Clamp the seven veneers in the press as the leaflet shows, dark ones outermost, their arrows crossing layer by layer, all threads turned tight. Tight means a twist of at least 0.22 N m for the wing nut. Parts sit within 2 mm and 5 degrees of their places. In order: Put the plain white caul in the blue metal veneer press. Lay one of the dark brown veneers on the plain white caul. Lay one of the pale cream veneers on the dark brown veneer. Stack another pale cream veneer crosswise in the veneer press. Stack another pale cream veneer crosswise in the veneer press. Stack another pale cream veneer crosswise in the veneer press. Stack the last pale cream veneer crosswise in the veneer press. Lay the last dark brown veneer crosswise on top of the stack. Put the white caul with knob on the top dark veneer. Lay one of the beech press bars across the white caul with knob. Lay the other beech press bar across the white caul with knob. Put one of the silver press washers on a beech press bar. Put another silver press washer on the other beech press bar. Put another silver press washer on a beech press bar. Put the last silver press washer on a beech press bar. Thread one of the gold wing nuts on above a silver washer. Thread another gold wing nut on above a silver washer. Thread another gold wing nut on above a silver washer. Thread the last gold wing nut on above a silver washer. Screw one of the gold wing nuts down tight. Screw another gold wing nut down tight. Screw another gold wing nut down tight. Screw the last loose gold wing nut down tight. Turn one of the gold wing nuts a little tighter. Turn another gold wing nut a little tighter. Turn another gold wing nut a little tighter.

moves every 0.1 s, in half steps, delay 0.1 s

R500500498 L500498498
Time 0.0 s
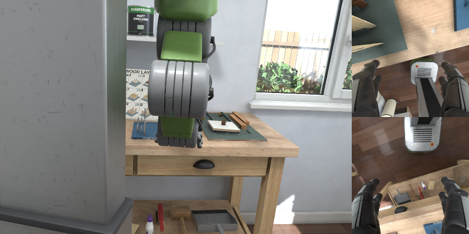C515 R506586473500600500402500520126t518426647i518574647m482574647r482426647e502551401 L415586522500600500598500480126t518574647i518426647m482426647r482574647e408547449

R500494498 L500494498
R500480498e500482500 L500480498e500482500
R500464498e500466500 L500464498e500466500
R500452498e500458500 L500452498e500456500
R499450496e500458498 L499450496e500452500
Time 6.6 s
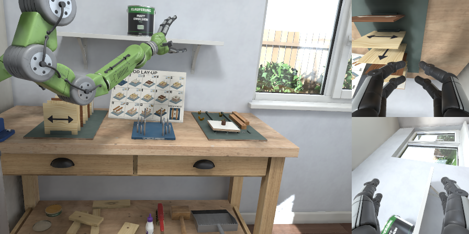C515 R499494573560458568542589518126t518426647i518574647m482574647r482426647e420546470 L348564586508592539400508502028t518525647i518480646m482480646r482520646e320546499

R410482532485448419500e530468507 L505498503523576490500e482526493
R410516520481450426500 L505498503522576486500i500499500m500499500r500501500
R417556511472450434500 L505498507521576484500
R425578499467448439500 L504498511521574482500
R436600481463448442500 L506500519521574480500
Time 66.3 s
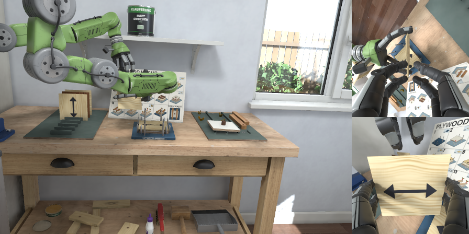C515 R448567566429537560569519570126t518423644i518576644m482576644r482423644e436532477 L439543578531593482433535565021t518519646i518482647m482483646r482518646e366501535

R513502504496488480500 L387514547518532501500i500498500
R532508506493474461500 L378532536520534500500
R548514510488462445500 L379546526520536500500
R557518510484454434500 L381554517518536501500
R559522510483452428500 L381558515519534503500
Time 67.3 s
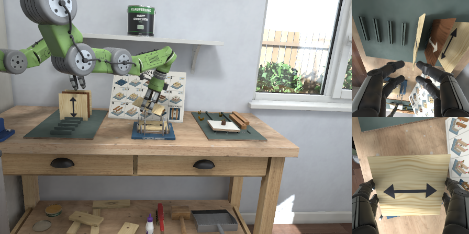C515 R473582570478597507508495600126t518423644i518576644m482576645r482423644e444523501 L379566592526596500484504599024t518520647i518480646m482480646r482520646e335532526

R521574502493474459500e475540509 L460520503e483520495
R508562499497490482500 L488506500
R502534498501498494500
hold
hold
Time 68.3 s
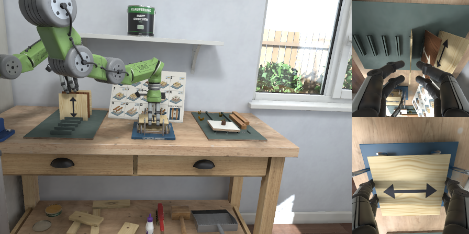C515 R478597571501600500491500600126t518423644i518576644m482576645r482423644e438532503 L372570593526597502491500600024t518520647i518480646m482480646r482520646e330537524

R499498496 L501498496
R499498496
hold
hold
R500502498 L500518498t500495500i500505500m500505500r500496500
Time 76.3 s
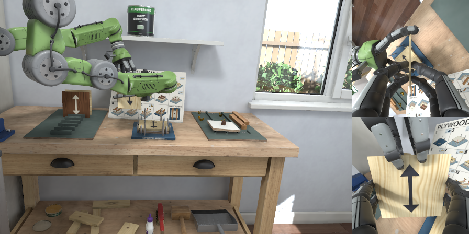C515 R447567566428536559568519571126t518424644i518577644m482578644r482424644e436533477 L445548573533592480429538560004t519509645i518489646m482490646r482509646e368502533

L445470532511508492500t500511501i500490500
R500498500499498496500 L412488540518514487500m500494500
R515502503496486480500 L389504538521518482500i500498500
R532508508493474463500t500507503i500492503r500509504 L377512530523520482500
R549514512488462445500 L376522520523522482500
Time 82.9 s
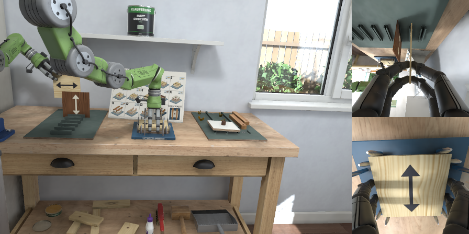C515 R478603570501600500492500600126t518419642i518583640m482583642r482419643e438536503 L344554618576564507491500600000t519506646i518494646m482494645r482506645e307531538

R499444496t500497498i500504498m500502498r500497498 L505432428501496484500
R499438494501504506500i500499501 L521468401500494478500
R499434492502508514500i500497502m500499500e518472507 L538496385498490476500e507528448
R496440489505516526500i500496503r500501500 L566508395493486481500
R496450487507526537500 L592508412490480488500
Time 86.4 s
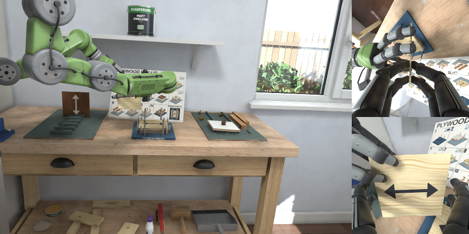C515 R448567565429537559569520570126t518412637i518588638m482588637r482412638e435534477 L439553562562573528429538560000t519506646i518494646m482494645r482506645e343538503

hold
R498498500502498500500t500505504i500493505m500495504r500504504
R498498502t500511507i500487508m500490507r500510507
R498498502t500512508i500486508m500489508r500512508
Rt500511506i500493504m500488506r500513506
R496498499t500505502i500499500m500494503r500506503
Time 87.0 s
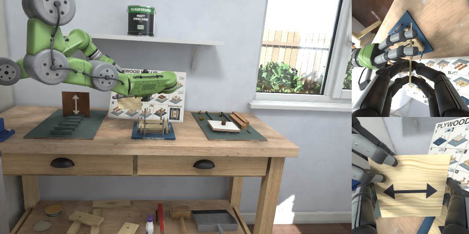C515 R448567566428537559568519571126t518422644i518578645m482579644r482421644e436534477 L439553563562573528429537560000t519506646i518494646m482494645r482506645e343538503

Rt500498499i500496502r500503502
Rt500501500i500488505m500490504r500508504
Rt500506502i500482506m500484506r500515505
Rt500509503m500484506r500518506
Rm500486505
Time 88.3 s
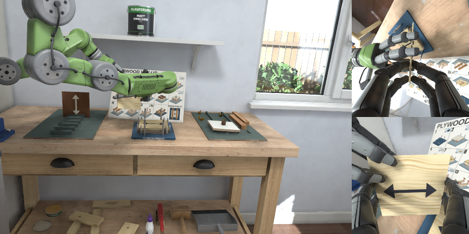C515 R448567566428537559568519571126t518422644i518576645m482576646r482422645e436534477 L439552563562573528429537560001t519509647i518492646m482491646r482509646e343538503

R498498498502500500500 L489452518t500508500i500490500m500491500r500509500
L487452519t500512500i500489501m500489501r500511501
L478454524502504502500t500509501
R500498500499498496500 L463462531505510503500t500504500
R515502503496486480500 L431476547507520507500i500498500
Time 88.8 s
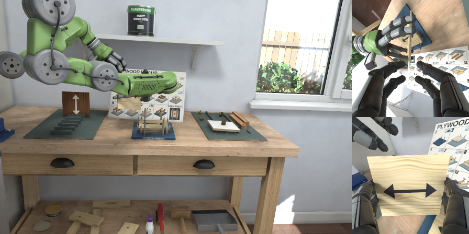C515 R448567566428537559568519571126t518422644i518576645m482576646r482422645e436534477 L435540569563573528430536562023t519520646i518481647m482481646r482519646e345533508

R532508506491474461500 L402496556510530510500
R549512512488464445500 L386516553512534512500
R557518514486456433500t500509503m500487504 L380530542515536514500
R559520512485452428500 L379540530515536514500
R556524508485452426500 L378546524513536514500
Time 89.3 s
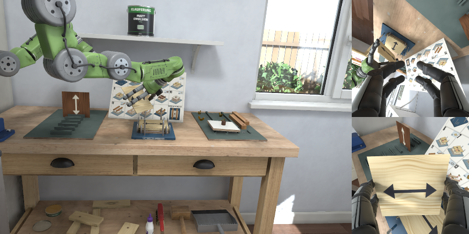C515 R460573569438572532546499589126t518423644i518576645m482576645r482422645e445526490 L408543582561577518449522583024t519520646i518480647m482480646r482520647e335532513

R550530507486452425500 L378548522513538514500
R546540508486452425500 L378548522515538514500
R542558507487454429500 L381552528515536514500
R536572506489460437500 L386552535513534514500
R521574502493476461500 L404554554510528512500
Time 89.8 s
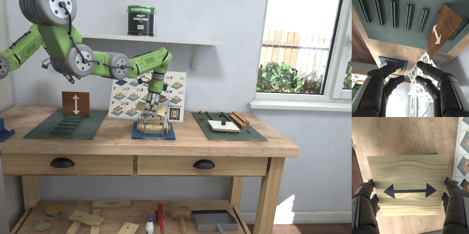C515 R476588570494600503495497600126t518423644i518576645m482576645r482422645e440530503 L372558590556583507482504598024t519520646i518480647m482480646r482520647e322536516

R506562501497492482500 L425554570508520509500
R500536498501498494500 L458542569505510505500
L482528556503504504500
L495514529
L499502506
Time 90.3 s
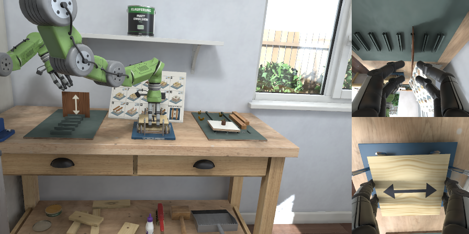C515 R478597571501600501491499600126t518423644i518576645m482576645r482422645e438535503 L361568605553585504493500600024t519520646i518480647m482480646r482520647e319535527

L499498496
hold
Rt500510503m500488504r500516505
hold
hold
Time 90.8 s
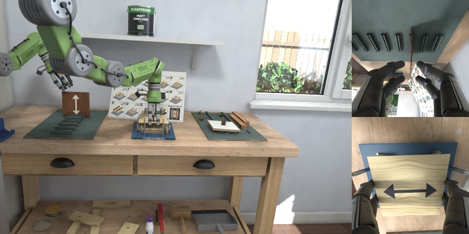C515 R478597570501600502491498600126t518423644i518576645m482576645r482423645e438535502 L361568605553585505492500600024t519520646i518480647m482480646r482520647e319535528

R500498498
hold
R502498498 L501498496
hold
hold
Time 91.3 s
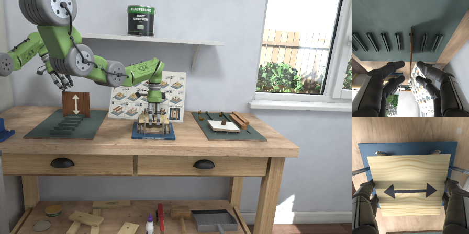C515 R478597571501600502491498600126t518424644i518576645m482577645r482423645e438535503 L361568605553585505492500600024t519520646i518480647m482480646r482520647e319535528

hold
R497500496 L500514498t500496500i500505500m500505500r500495500
R497502496 L500530498
R499504496500502500500 L500536498t500496500i500505500r500495500
R499504496 L500534498500498500500t500496500i500505500m500505500r500495500
R500506498 L500532498t500496500i500505500m500505500r500495500
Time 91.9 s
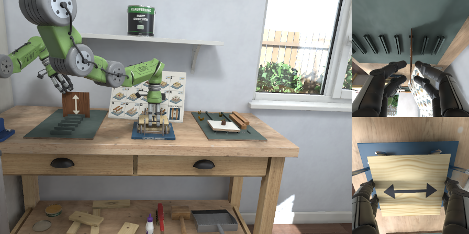C515 R478598570501600502491499600126t518424644i518576645m482577645r482423645e438535502 L362573605553585504492500600016t519516646i518485647m482484646r482515647e320537528

R500508498 L500528498t500496500i500505500m500505500r500495500
R500508498 L500516498t500496500i500505500m500505500r500495500
R498508498 Lt500496500i500505500m500505500r500495500
R497508496 Lt500496500i500505500m500505500r500495500
R497508496 Lt500496501i500505500m500505500r500499500
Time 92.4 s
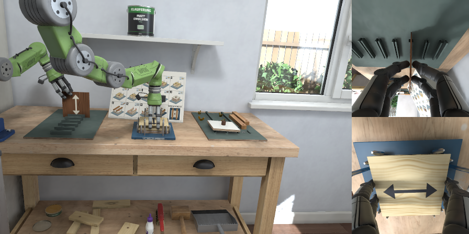C515 R478600571501600501492499600126t518423644i518576645m482577645r482423645e438536503 L362579606552585505491500600003t519510646i518491647m482491647r482509647e320540527

R500510498 Lt499500500i500502499m500502499r500497499
R500508498 L498500498t500488494i500519490m500519490r500480490
Lt500476485i500535476m500534476r500464475
R498502498 Lt500469478i500543464m500543464r500455463
L500498498t500470479i500542465m500542465r500457464
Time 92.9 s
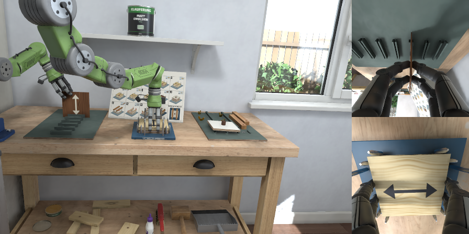C515 R478602570501600502492498600126t518423644i518576645m482577645r482423645e438536503 L362579605552585505491500600000t518507646i518494646m482494646r482507647e319540527

Lt500471480i500542466m500542467r500457466
Rt500507503i500488504m500492503r500511504 L500494498
Rt500502501i500496502m500497501r500504502 L500476498
Rt500499500i500501500m500501500r500499500 L501456494
Rt500499500i500501499m500501499r500499499 L513452473
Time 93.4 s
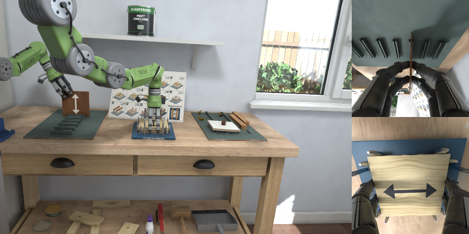C515 R478603570501600502492499600126t518423644i518577645m482577645r482422644e438536503 L362577605552585505491500600000t518506645i518495646m482494646r482506646e320539527

Rt500499500i500501499m500502499r500499499 L527462448
Rt500499499i500502498m500502498r500499498 L545472421
R499494496t500495496i500506496m500506496r500495496 L562478403498498498500
R499468496t500489492i500511493m500511493r500488492 L579480407491492497500
R499438496500502502500t500491495i500509495m500509495r500490494 L591478420486482499500
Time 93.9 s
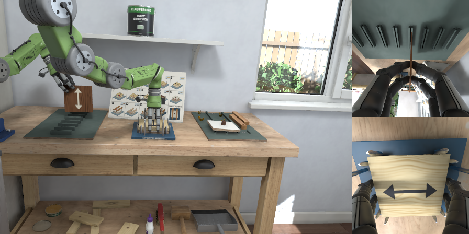C515 R478602570501600501492499600126t518418641i518581642m482582642r482418641e438536502 L374567588553585506489500599000t518506645i518495646m482494646r482506646e323540512

R497414496502508512500t500496498i500505497m500504497r500495497 L603476441480472500500
R494408491505518526500i500501499r500501500e527460503 L612474457476464500500
R489418484508532545500e521474502 L618474466473460499500e552482515
R484434477511542561500r500501501 L618474466473458499500
R477448472512544569500 L618474466474456501500
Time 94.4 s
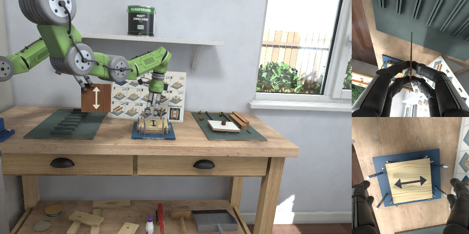C515 R475581568478597509511493599126t518411638i518588638m482587638r482412637e445528500 L404561574551586504459520589000t518506645i518495646m482494646r482506646e335536512

R466452470514546569500 L616468467476458500500
R456458469514546569500 L611470464477460498500
R450462470514546569500 L601470463479464498500
R446466471514546569500 L576474468487476498500
R443470478514544567500 L550478473494488499500
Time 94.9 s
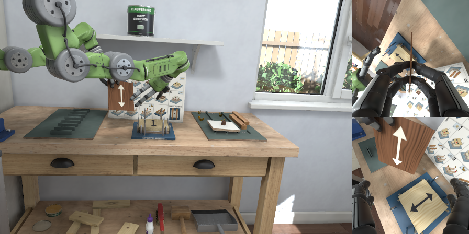C515 R466569562438570536551500586126t518412638i518588638m482588638r482412638e447527487 L432555566549587503432536564000t518506645i518495646m482494646r482506646e349527515

R438484495510534555500 L523486484
R437500513507522537500
R444510526506512521500
R458514528 L496500501
R479510516500500502500
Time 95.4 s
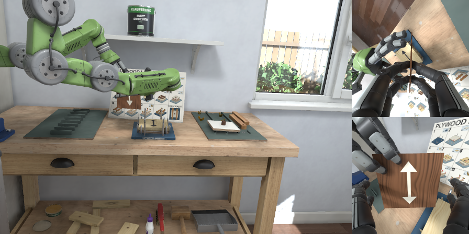C515 R449566564429538560569519570126t518412638i518588638m482588638r482412638e435535476 L439552563549587503429537559000t518506645i518495646m482494646r482506646e353524515

R492504503
hold
hold
hold
hold
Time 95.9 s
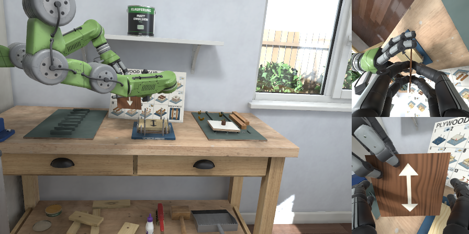C515 R448567566429537560569520570126t518412638i518588638m482588638r482412638e435535476 L440552563549587503429537559000t518506645i518495646m482494646r482506646e353524514

hold
hold
R496498499 L496498499
L496498499
R496498499
L496498499
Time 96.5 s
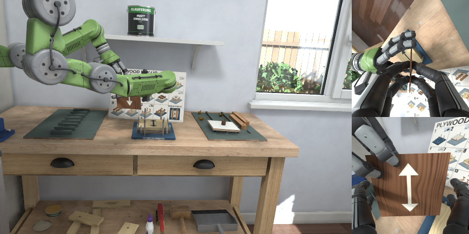C515 R447567566429538560569520570126t518412638i518588638m482588638r482412638e435535476 L439552563549587503429537559000t518506645i518495646m482494646r482506646e353524515

hold
hold
R496496499502500502500t500506504i500495504m500496503r500506504
R493494497t500512508i500489507m500490507r500511507
R495494497502500502500t500512508i500488508m500489507r500512508
Rt500511505i500488506m500489506r500512506e502474502
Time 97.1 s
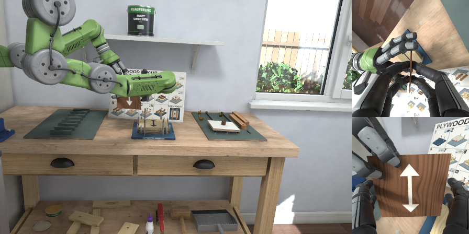C515 R447567566429536560569519570126t518421644i518580643m482580643r482420643e435536476 L439552563549587503429537559000t518506645i518495646m482494646r482506646e353524515

Rt500499499i500498501m500498501r500502501e505476503 Le502502502
Rt500502500i500493502m500495502r500506502
Rt500506502i500488504m500489504r500511504
Ri500488504r500512504
Rt500507502
hold
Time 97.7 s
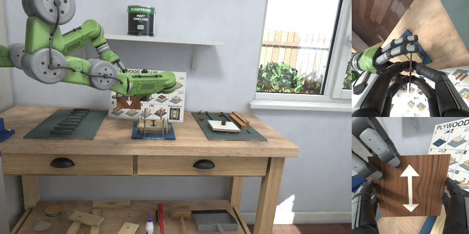C515 R447566566429536560569519570126t518423644i518577644m482577644r482423644e435533476 L439552563549587503429537559000t518506645i518495646m482494646r482506646e353525515

hold
Lt500484491i500524486m500524486r500476486
L496496499t500501500i500501500m500501500r500499500
Li500499500m500499500r500501500
L496494501t500501500i500499500m500499500r500501500
L495480507t500501499i500499499m500499499r500501499
L492462514t500502499i500498499m500499499r500502499
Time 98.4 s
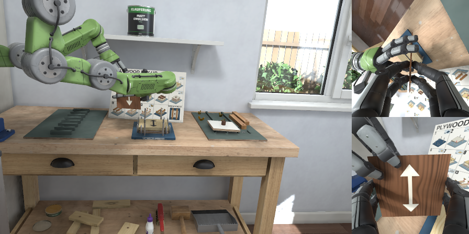C515 R447566566428536560569519570126t518423644i518577644m482577644r482423644e435533476 L439550564549587503429537559002t518509646i518492647m482491646r482509647e353524515

L491454516t500510500i500489499m500490499r500510499
L487454519t500515501i500483500m500484500r500515500
L474462525501500504500t500519502i500481501m500481501r500519501
R500498500499498496500 L455470533499500508500t500519501i500481501m500481501r500519501
R515504503496488480500 L428484541499498514500t500515500i500485500m500484500r500516500
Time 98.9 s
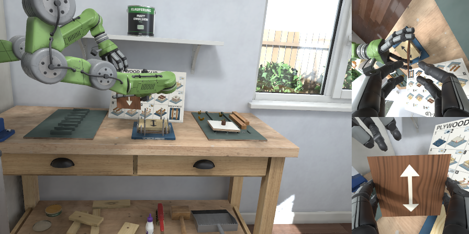C515 R447567566428536560569519570126t518423644i518577644m482577644r482423644e435533476 L435540569547588504428536560036t518527647i518475646m482475646r482525646e354518519

R534510508491474461500 L405498548497496519500t500508500i500490500m500489500
R549514512488462445500 L395522539498496523500
R557518514486454433500t500507503m500491503 L393540527498498525500r500502500
R561522513483452428500 L394550519496498525500
R557526510483450426500 L395554513496498523500
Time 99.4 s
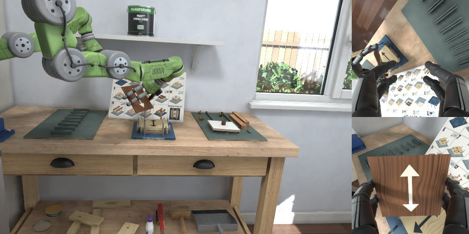C515 R460572568438571533547500588126t518423644i518577644m482577644r482423644e445525489 L409545580530595503421523557060t518538647i518463647m482462646r482538646e346515522

R552534507484450424500 L392556509498498525500
R548542506484452424500 L392556507498496525500
R541558505485454430500 L394556509498496523500
R536572506489460437500 L402554510498498523500
R521574502493476461500e474538505 L418546509498498521500e484526501
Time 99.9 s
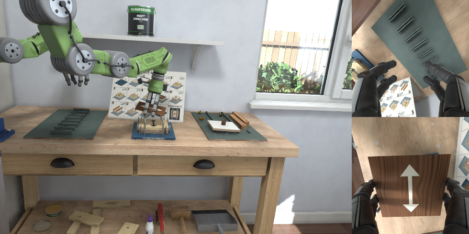C515 R476588570493600501496498600126t518423645i518577644m482577644r482423644e440529503 L377561583508600501416506554060t518538647i518462647m482462646r482538646e335521518

R506562499497490482500 L438536505499498514500
R500536498 L468518502499500508500
Re495522497 L489504498
R497500496 L497498496
hold
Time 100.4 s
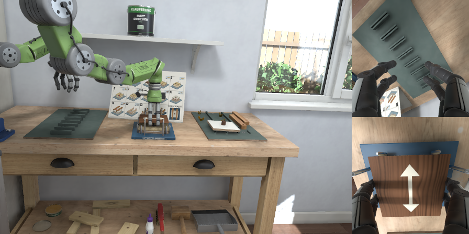C515 R478597570501600500492500600126t518423645i518577644m482577644r482423644e438533503 L369566584501600500416501554060t518538647i518462647m482462646r482538646e333525518

hold
hold
R499508496
R501516496502500502500
R501522496
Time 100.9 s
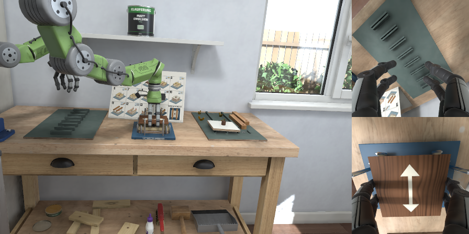C515 R478598570501600500492500600126t518423645i518577644m482577644r482423644e438533503 L369566584501600500416500554060t518538647i518462647m482462646r482538646e333525518

R500524498
R498516498t500508503i500490504r500509503
hold
hold
hold
R498502498500502500500t500506502i500492503m500493503r500506503
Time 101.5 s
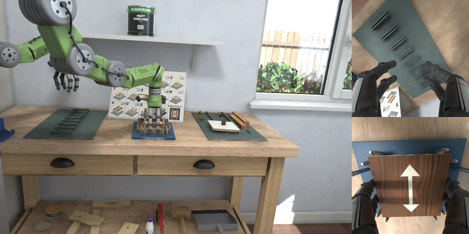C515 R478602570500600501492499600126t518424645i518577644m482577644r482424644e439535503 L369566584501600500416500554060t518538647i518462647m482462646r482538646e333525518

Rt500502501i500497501m500498501r500502501
R497500496t500499500i500501500m500501500r500499500
R497500496500500500500t500499499i500501499m500501499r500499500
Rt500499499i500502499m500502499r500498500
R500496498t500498498i500502498m500502498
R500472498t500494496i500506496m500506496r500495497e503498504
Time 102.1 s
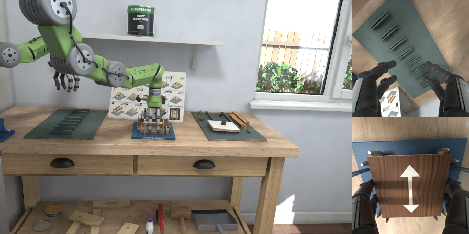C515 R478603570500600501492499600126t518422644i518580643m482580643r482421644e438535503 L369566584501600500416500554060t518538647i518462647m482462646r482538646e333525518

R498446498t500491494i500509493m500510493r500490492
R497432496i500507496m500508495r500491494
R498426498m500504498r500495496
R498436498t500498500i500501500m500500501
R498450498m500499501
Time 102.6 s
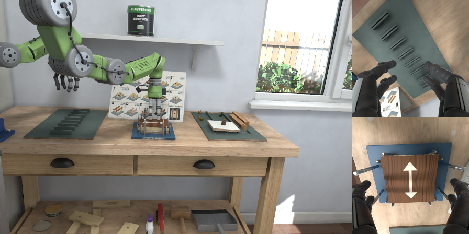C515 R478587570501600501492499600126t518412637i518588638m482589637r482412638e438530503 L369566584501600500416500554060t518538647i518462647m482462646r482538646e333525518

R498472498
hold
R498496498
hold
hold
